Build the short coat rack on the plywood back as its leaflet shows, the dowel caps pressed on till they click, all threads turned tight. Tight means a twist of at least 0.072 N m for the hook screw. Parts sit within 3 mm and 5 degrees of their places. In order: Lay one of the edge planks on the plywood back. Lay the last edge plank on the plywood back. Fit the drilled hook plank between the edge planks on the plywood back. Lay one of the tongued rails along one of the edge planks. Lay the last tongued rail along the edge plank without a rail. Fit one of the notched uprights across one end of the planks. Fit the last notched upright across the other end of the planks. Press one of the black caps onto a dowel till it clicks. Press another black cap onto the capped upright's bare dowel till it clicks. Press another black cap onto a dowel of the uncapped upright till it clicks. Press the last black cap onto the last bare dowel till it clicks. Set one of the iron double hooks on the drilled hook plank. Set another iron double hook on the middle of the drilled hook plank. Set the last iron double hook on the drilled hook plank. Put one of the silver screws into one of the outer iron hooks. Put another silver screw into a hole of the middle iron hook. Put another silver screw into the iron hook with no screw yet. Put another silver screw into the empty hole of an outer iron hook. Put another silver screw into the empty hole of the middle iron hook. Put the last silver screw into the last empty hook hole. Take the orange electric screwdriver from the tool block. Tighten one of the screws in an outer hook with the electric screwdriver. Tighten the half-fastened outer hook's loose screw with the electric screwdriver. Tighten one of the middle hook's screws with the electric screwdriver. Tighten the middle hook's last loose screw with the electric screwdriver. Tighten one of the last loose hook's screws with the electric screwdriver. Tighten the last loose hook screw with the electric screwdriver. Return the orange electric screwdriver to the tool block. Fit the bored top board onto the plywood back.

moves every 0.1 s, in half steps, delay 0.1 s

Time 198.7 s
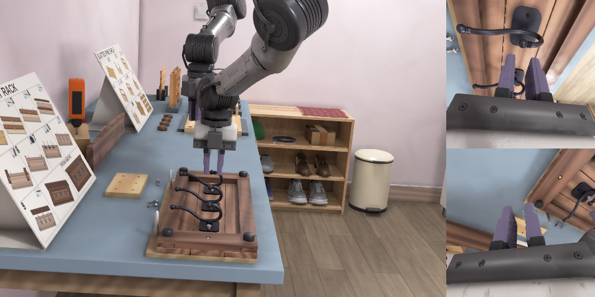C514 R491578611501600500565499424015e505505687 L503594564500600500600500500018e532505503

L500380500500502500500e539454478
L500378497500506500500e535454477
L493400486499520502500e517470470
L488442471499542502500e487496453
L484478460497560500500e463516438
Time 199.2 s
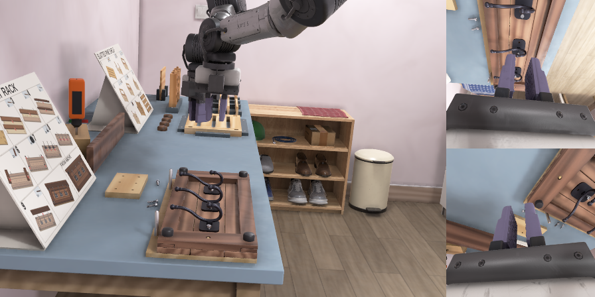C514 R491578611501600500565499424015e505505687 L502565562499600501599501488018e541494495

L482494456498566499500e452522433
L482500456500566500500e449522433
L484502457500566500500e445518435
L484502457500564500500e442514438
L484502457500564500500e441510440
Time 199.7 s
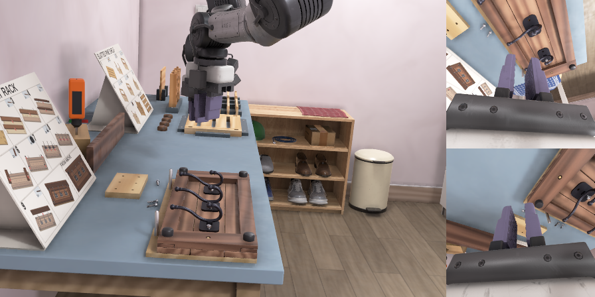C514 R491578611500600500565499424015e505505687 L497563550500600501574501432018e528499477

L485500456498566499500e441508443
L484500457498566499500e441504445
L484500457500564500500e440498447
L482500456500564500500
L482502456500566500500
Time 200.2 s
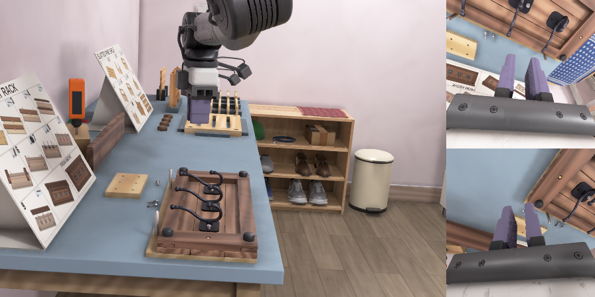C514 R491578611500600500565499424015e505505687 L493563538500600500520500402018e512500461

L484500457500566500500
L484500457500564500500
L484500457500564500500
L486500467500552500500
L493500484500526500500
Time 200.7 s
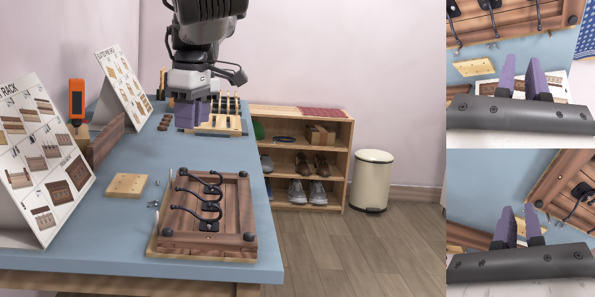C514 R491578611500600500565499424015e505505687 L488563526500600500459500409018e497496449

hold
hold
hold
L493500481500528500500e472492484
L487500463500556500500e450480469
L480500455499564502500
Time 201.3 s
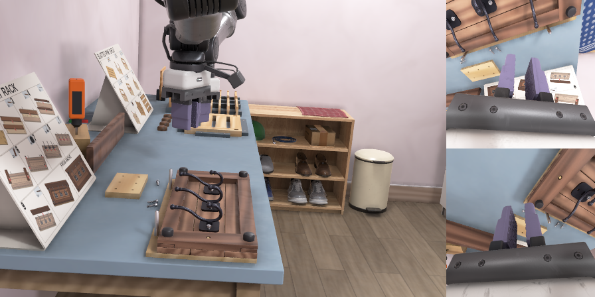C514 R492578611501600500565499424015e505505687 L487563524500600501446500416018e492494445

L484500457498564499500
L484500457498566499500
L482500456500566500500
L485500459500564500500
L485500462500558500500
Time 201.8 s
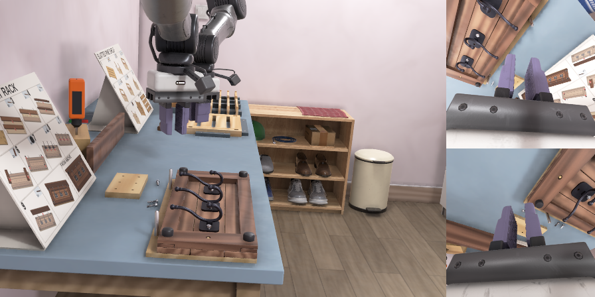C514 R491578611500600500565499424015e505505687 L482563512500600500407500464018e480485436

L489500470500546500500
R498502496 L494500479500530500500
R493506481500502500500 L498500490500516500500
R482512459500506500500 L498500496
R470520433500510500500 L498500499
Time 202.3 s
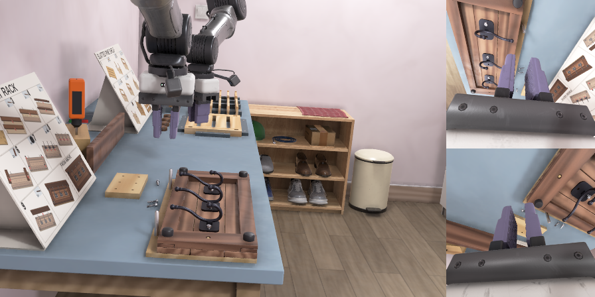C514 R491579609500600500564499423015e506506685 L480563505500600500400500500018e475479432

R462526411500514500500
R457530399500514500500
R454530396500514500500e482550394
R453530395500516500500e476544391
R455530395500516500500e476536389
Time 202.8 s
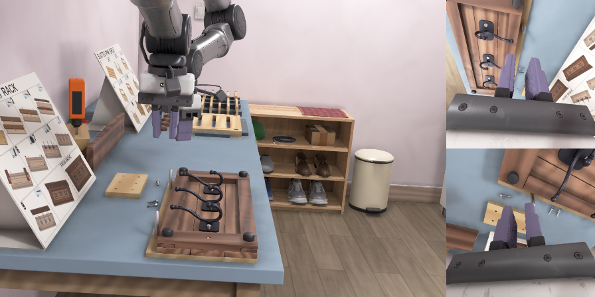C514 R480586585500600500554500416015e504520661 L480563505500600500400500501018e475479432

R457530396500516500500e473528389
R456532397500514500500
R459538406500514500500
R466542422500512500500
R479544454
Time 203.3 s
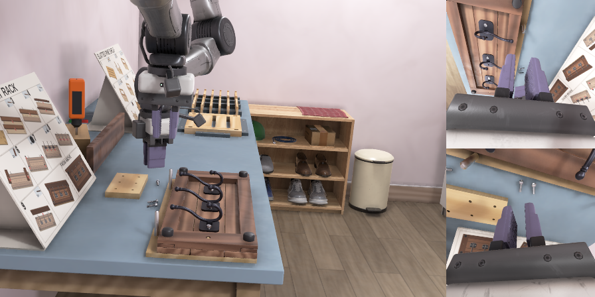C514 R468595557501600500542500409015e496527630 L480563505500600500400500501018e475479432

R493542481499502502500
R500526497
R500508500
hold
hold
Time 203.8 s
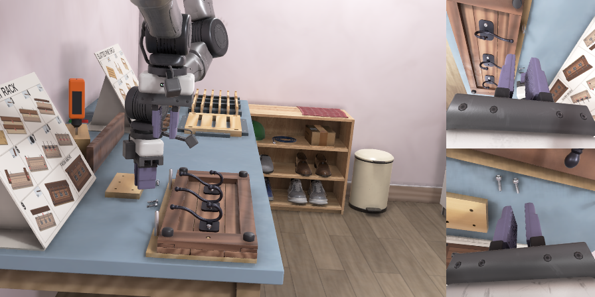C514 R465604550500600500539500408015e492527621 L480563505500600500400500500018e475479432

R502522501
R499544502
R497548500
R498540499498502499500
R503530500
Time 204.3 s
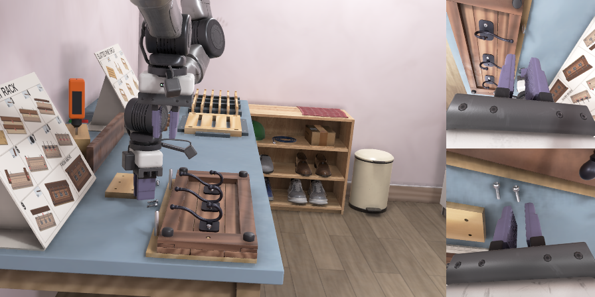C514 R465611550500600500539500408015e489527619 L480563505500600500400500501018e475479432

R502520501500500500500
R500510500
hold
hold
R500500500500500500485 L500500500500500500503
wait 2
